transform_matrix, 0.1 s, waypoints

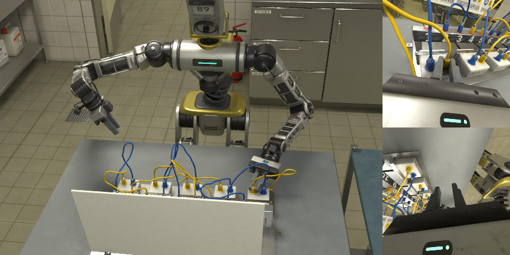R 379 -320 201, -9 47 -88, -98 -18 1, 28. L 500 213 61, 90 -36 -26, -37 -93 -1, 15. Base. Camera 1820 221 1240, -81 -14 -57, -15 99 -4
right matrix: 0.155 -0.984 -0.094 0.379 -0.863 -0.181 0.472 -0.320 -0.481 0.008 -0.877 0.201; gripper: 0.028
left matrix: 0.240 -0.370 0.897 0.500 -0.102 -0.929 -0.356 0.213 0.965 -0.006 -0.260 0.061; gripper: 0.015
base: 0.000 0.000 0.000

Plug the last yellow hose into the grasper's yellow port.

right matrix: 0.162 -0.982 -0.094 0.379 -0.863 -0.187 0.469 -0.319 -0.479 0.005 -0.878 0.201
left matrix: 0.243 -0.369 0.897 0.500 -0.105 -0.930 -0.354 0.213 0.964 -0.008 -0.264 0.061; gripper: 0.000
base: -0.001 0.000 0.000
